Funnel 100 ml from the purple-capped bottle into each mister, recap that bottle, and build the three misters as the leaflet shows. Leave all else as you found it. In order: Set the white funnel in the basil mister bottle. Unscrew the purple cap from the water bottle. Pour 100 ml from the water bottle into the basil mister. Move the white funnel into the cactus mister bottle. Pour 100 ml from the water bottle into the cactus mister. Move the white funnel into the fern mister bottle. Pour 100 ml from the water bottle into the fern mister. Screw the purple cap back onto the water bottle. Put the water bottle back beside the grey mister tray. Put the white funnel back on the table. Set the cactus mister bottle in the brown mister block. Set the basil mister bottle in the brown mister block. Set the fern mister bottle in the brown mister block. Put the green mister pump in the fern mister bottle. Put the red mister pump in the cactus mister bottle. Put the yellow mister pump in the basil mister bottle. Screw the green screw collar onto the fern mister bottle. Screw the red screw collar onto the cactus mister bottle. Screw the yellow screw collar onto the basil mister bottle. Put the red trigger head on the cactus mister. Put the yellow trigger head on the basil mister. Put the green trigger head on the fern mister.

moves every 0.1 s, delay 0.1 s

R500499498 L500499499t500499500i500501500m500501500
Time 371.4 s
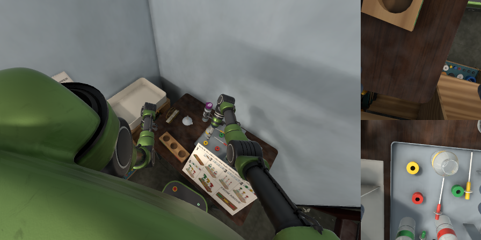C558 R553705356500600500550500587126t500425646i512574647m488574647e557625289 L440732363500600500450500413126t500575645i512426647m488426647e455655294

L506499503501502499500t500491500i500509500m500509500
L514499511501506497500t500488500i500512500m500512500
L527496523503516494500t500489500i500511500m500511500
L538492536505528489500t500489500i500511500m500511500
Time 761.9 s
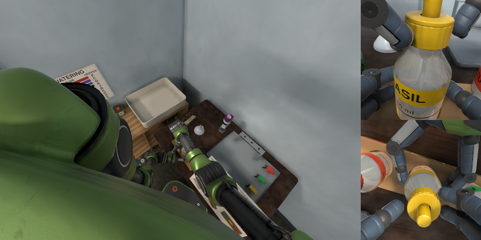C558 R508727332500600500416500554039t500472645i512528646m488528646e528638269 L506744331580529552555499416049t500533645i512467646m488467646e457658268

R500499499500442500500
R501499499501433500500
R501499499501429500500t500499500
R502499499501430499500t500501500i500498500m500498500
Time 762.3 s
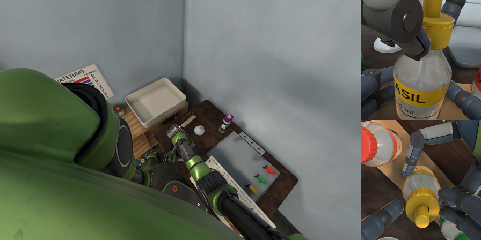C558 R507727332498600499401498489039t500472645i512528646m488528646e531646258 L506744332580529552555499416049t500533645i512467646m488467646e458658268

R502498499501439499500t500504500i500496500m500496500
R501498499501452499500m500496500
R501499499501469499500i500496500m500496500
Rt500504500i500496500m500496500
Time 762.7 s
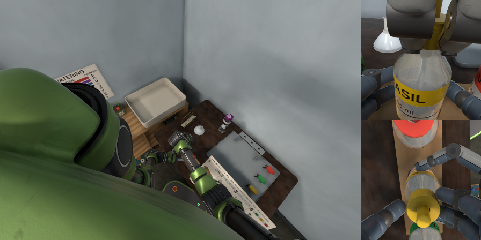C558 R508727333500600499421499439033t500475645i512525646m488525646e535650250 L506744332580529552555500416049t500533645i512467646m488467646e457658268

R500500498501493500500i500496500m500501500
R500500498501498500500t500504500i500501500
R501500498501506500500t500506498i500494498m500494498
R501500498500516500500t500515495i500487496m500485496
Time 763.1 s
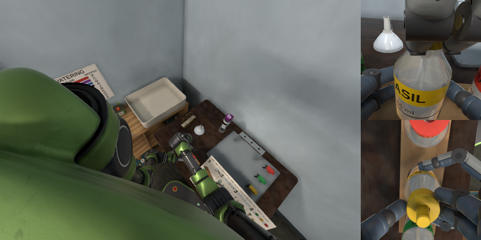C558 R508727333500600500427500432030t500477645i512524647m488525646e536651247 L506744332580529552555500416049t500533645i512468646m488467646e457658268

R501500498500532500500t500517493i500484495m500483495
R500500499500548500500t500517493m500483495
R500500498500559500500
R500500498500566500500t500518493i500485496m500483495
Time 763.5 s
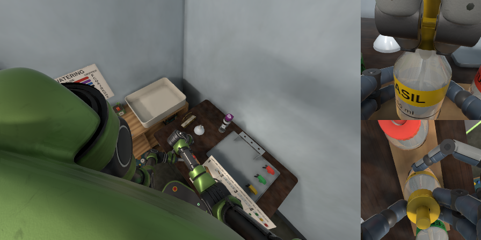C558 R507727332499600500405499470026t500479644i512521646m488523646e532648255 L506744332580529552555500416049t500533645i512467646m488467646e457658268

R501499498500568499500t500520492i500483495m500481494
R501499498499569499500t500523490i500481494m500479493
R501499499499570499500t500524489i500480493m500478492
R501499499499570500500
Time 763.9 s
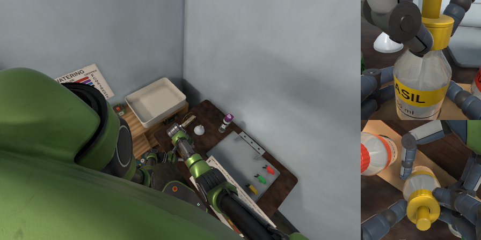C558 R507727332499600501409499542026t500479644i512521646m488522646e528640267 L506744332580529552555499416049t500533645i512467646m488467646e457658268

R501499498499570500500
R501499498499570500500
R501499498499570500500
R501500498499570500500
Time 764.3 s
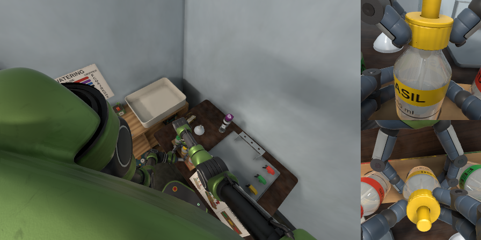C558 R507727332500600501454499589026t500479644i512521646m488522646e529635273 L506744332580529552555499416049t500533645i512467646m488467646e458658268

R501500499499570501500
R501500499499570501500
R501500499499567501500
R501500498499563501500
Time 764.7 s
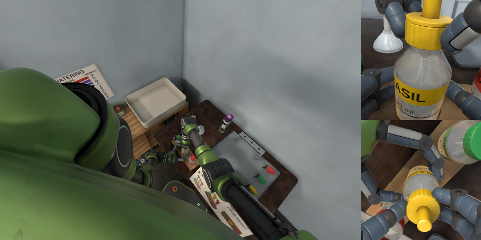C558 R507727332501600501535499594026t500479644i512521646m488522646e536639271 L506744332580529552555500416049t500533645i512468646m488467646e457658268

R500499498500555501500
R500499498500547501500
R500500499500541501500
R501500499500537501500
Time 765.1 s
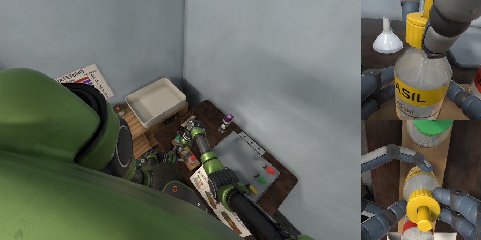C558 R507727332501600500575499566026t500479644i512521646m488522646e540644265 L506744331580529552555500416049t500533645i512468646m488467646e457657267

R501499499501536501500
R501499499501536501500
R501499499501535501500
R501499499501534501500
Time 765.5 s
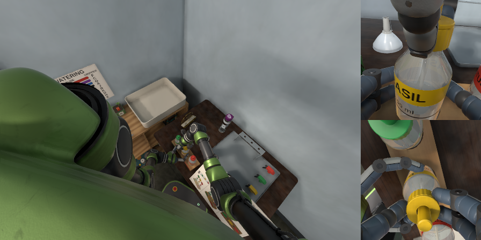C558 R507727332501600500595500532026t500479644i512521646m488522646e543648258 L506744331580529552554500416049t500533645i512468646m488467646e457657267

R501500499501530501500
R501500499501524501500 L499500500500499500500
R501499499501516500500
R501499499500510500500
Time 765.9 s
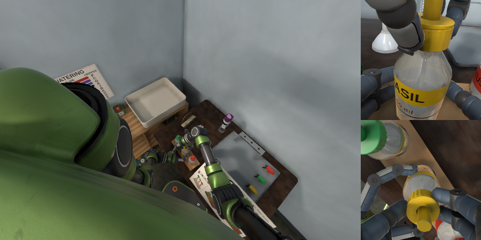C558 R507727332500600500600500502025t500479644i512520646m488522646e544651251 L506744331581529551554500416049t500533644i512468646m488467646e457658268

hold
hold
hold
hold
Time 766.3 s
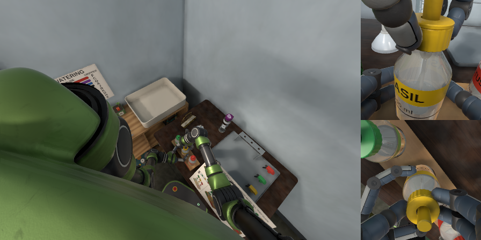C558 R507727332500600499600500499025t500479644i512520646m488522646e544651251 L506744331581529551553500415049t500533644i512468646m488467646e457658268

hold
Rt500517494i500487496m500484495 Lt500480495i500517496m500517496
Rt500505499i500496499m500495499 Lt500494499i500505499m500505499
Rt500499500i500501500m500501500 Lt500501500i500499500m500499500
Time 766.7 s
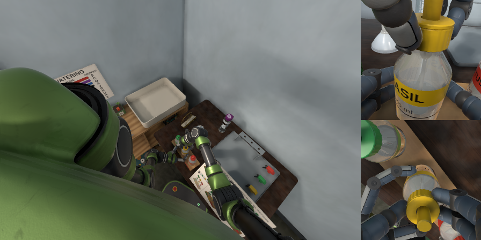C558 R507727332500600499600500499026t500478644i512520646m488523646e544651251 L506744331581529551553500415049t500533644i512467646m488467646e457658268

Rt500498500i500502500m500502500 Lt500502500i500498500m500498500
Rt500498500i500504500m500503500 Lt500503500i500496500m500497500
R500500499t500496500i500506500m500504500 Lt500503500i500495500m500496500
Rt500494500i500508500m500505500 Lt500506501i500494500m500494500
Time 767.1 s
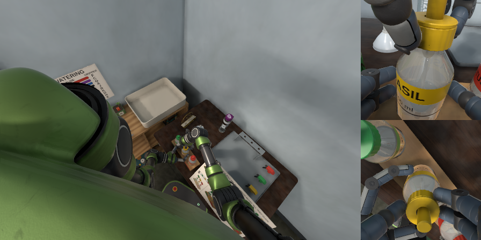C558 R507727332500600499600500497033t500475645i512524646m488526646e545652250 L506744332580529552555500416057t500538644i512464647m488464647e457658268

Rt500494500 Li500495500
Rt500496501m500502500 Lt500503501
Ri500501501
hold
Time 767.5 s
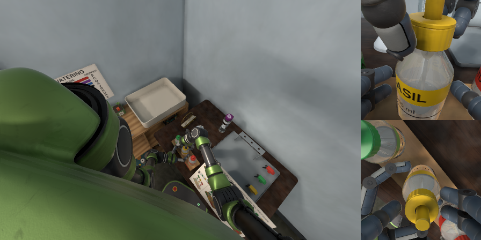C558 R507727332500600499600500497044t500469645i512530646m488530646e545652250 L506744332580529552555500416066t500542645i512460647m488459647e457657268

hold
hold
hold
hold
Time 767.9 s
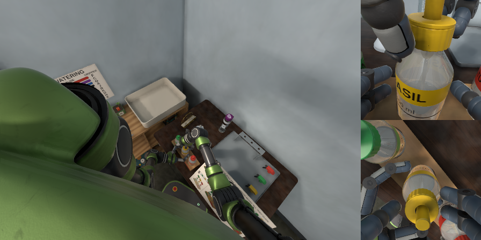C558 R507727332500600500600500497044t500469646i512530647m488530646e545652250 L506744332580529552555500416066t500542645i512459647m488459646e457658268

hold
hold
hold
hold
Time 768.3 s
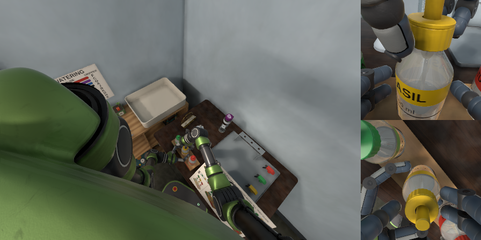C558 R507727332500600500600500497044t500469646i512530647m488530646e545652250 L506744332580529552555500416066t500542645i512459647m488459646e457658268

hold
hold
hold
hold
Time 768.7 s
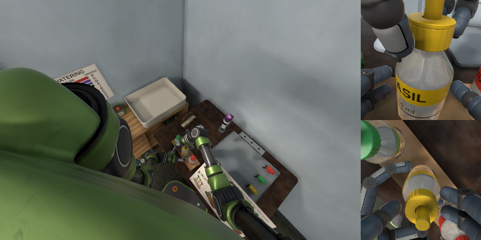C558 R507727332500600500600500497044t500469646i512530647m488530646e545652250 L506744332580529552555500416066t500542645i512459647m488459646e457658268

hold
hold
hold
hold
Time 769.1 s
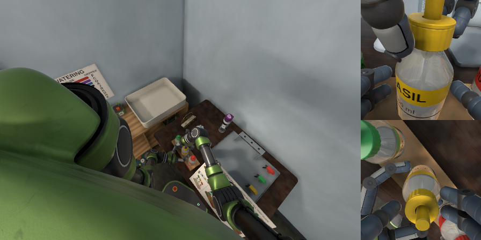C558 R507727332500600500600500497044t500469646i512530647m488530646e545652250 L506744332580529552555500416066t500542645i512459647m488459646e457658268

hold
R500493499 L495497496
R501486499 L489495492
R501477498 L479491485
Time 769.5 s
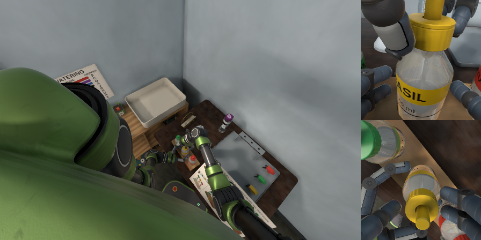C558 R507726332500600500600500497044t500469646i512530647m488530646e545652250 L505744331580529552555500416066t500542645i512459647m488459646e458657266

R502472499501499500500t500504500i500496500m500496500 L471488480
R507469505506495498500t500506499i500495499 L465484481499499502500
R516470512513489495500t500503500i500497500m500497500 L461480487497498503500
R532473516520480491500t500506499i500495499m500496500 L458471505493496506500
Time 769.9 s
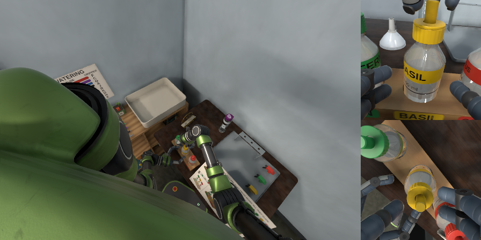C558 R509717334501600505600499501036t500473645i512526647m488526646e546653248 L495740326579531553555500417066t500542645i512459647m488459646e462657260

R548477516526472487500t500500501i500500501m500499500 L456461524490495509500
R561482512528465484500t500499500i500501500 L456451542487494513500
R566484508529462483500m500501500 L458444551487492516500
R566486503527460482500 L460438555488490519500
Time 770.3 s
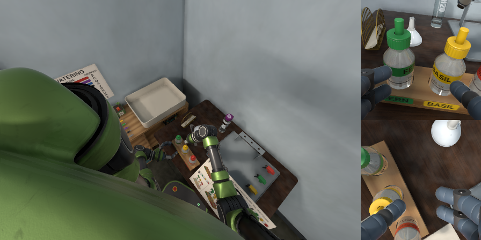C558 R523711339508595531595483527035t500474645i512526647m488525646e548654242 L482729334573544552560497420066t500542645i512459647m488459646e466656257

R563487500525459482500 L461434554491488522500
R559488497523459482500 L461430551494486526500
R556489495521459482500 L461428546498483529500
R552490492519459481500 L461425541502480531500
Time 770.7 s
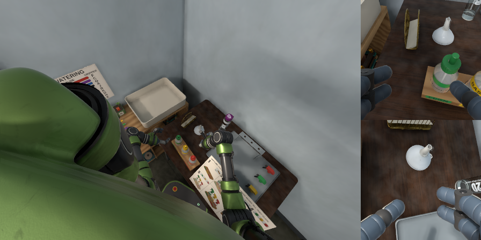C558 R543707341504581559570456556036t500473645i512526647m488526646e552657232 L469709351552566554569505428066t500542645i512459647m488459646e465656257

R549491491518459481500 L461423535505477533500
R546493488516459481500 L460422531508474534500
R545496486514459481500 L460422528511472534500
R544498485513459480500 L459423527513473532500
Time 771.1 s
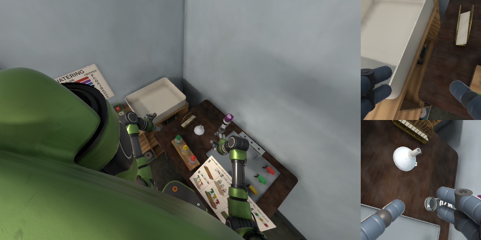C558 R560704338487567573525431568036t500473645i512526647m488526646e554657225 L454683364505575566577539450066t500542645i512459647m488459646e462656256

R544500483511459479500 L460426527512475528500
R544503481509459478500 L465438524510481520500
R545506479507458478500 L473453520506487513500
R547510478506457477500 L483471512
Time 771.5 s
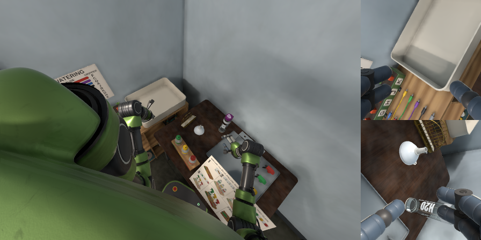C558 R572704334471563571485423562036t500473645i512526647m488526646e555657224 L443665372474565571574561471066t500542645i512459647m488459646e459657260

R550512476504456476500 L491485506
R554516474502456475500
R558519472500456474500
R562522471498456473500
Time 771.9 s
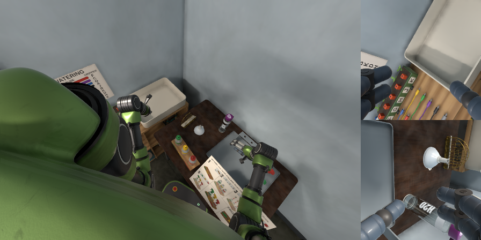C558 R587708326456570557441430540036t500473645i512526647m488526646e557657226 L439659374468563571572564475066t500542645i512459647m488459646e458657266

R567524472496456471500
R571526472494456470500
R575526473492456470500
R577527473490458469500
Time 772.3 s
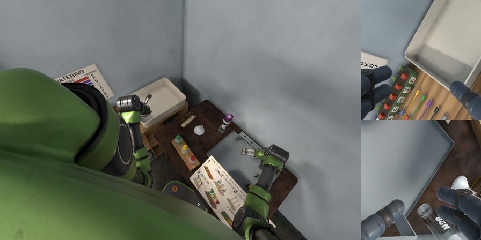C558 R611718316459586530410457501036t500473645i512526647m488526646e564656233 L439659374468563571572565475066t500542645i512459647m488459646e458657266

R579526474488459469500
R580527476486460468500
R580526477484462469500
R574528477483465470500
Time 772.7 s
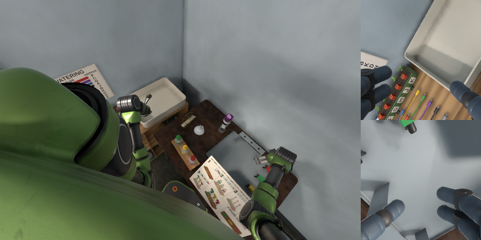C558 R633726309479598506407482468036t500473645i512526647m488526646e570654237 L439659374468563571572565475066t500542645i512459647m488459646e458657266

R565528478483469473500
R546525481486476479500
R528519485490483485500
R513511490
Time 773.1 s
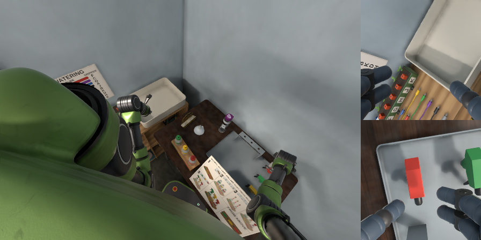C558 R655735301509599486420498440036t500473645i512526647m488526646e577651242 L439659374468563571572565475066t500542645i512459647m488459646e457657266

hold
hold
hold
hold
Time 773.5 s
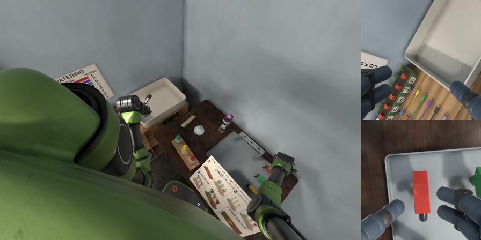C558 R656736300513598484422500437036t500473645i512526647m488526646e577651242 L439659374468563571572565475066t500542645i512459647m488459646e458657266

hold
hold
hold
R499499500 L498499499
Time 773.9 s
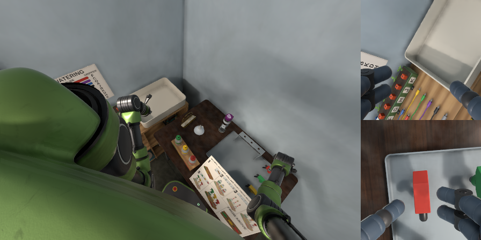C558 R656737300513598484422500437036t500473645i512526647m488526646e577651242 L439659374468563571572565475066t500542645i512459647m488459646e458657266

hold
hold
hold
hold
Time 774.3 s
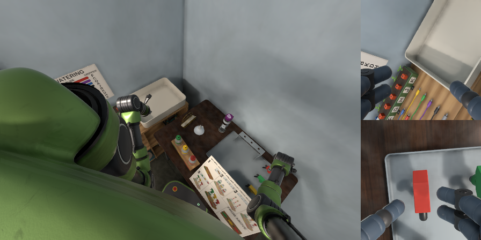C558 R656736300513598484422500437036t500473645i512526647m488526646e577651242 L439659374468563571572565475066t500542645i512459647m488459646e458657266

hold
hold
hold
R500506498
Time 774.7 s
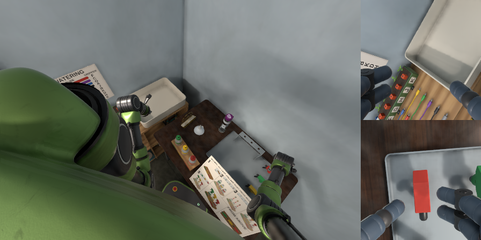C558 R656736300513598484422500437036t500473645i512526647m488526646e577651242 L439659374468563571572565475066t500542645i512459647m488459646e458657266

R501513496
R503522494
R504528493500501500500
R503526494
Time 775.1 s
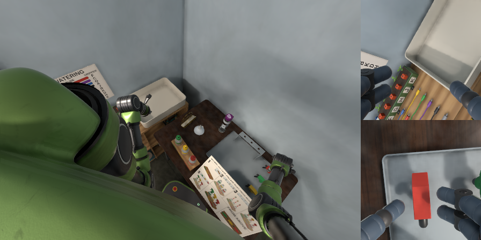C558 R657741299513598484422500437036t500473645i512526647m488526646e578650243 L439659374468563571572565475066t500542645i512459647m488459646e458657266

R502519496
hold
R500504498
hold
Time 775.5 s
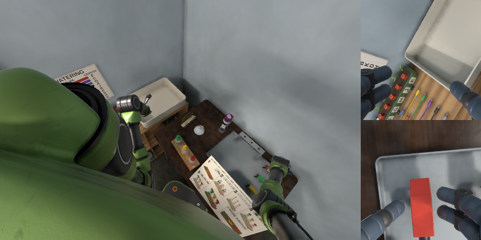C558 R657747298512598484422500438036t500473645i512526647m488526646e582648246 L439659374468563571572565475066t500542645i512459647m488459646e457657266

Rt500504500i500496500m500496500
Ri500495500m500495500
Rt500504500i500495500
Rt500504500i500495500m500495500
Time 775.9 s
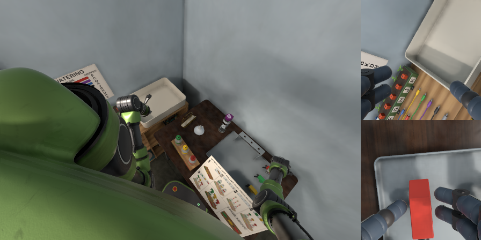C558 R657747298513598484422500438029t500476645i512522647m488522646e582648246 L439659374468563571572565475066t500542645i512459647m488459646e458657266

Rt500504500i500495500m500495500
Rt500504500i500495500
Rt500504500i500495500m500495500
Rt500499500i500499500m500499500
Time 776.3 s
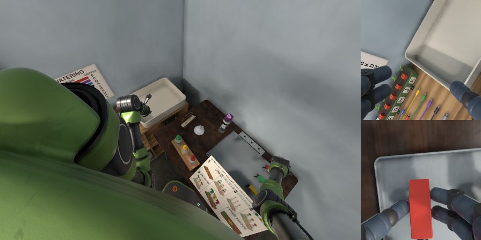C558 R657747298513598484422500438021t500480645i512518647m488518647e582648246 L439659374468563571572565475066t500542645i512459647m488459646e458657266

Rt500509496i500492497m500493497
Rt500519491i500485494m500485494
R500498500t500527487i500479491m500480491
R500490500t500524488
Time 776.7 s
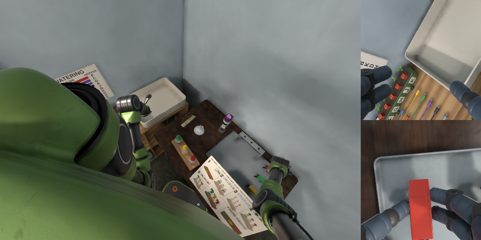C558 R657747298512598484422500438018t500482644i512517646m488516646e582648246 L439659374468563571572565475066t500542645i512459647m488459646e458657266

R500482500t500523489
R499475499m500480491
R499474499i500479491
R499480499
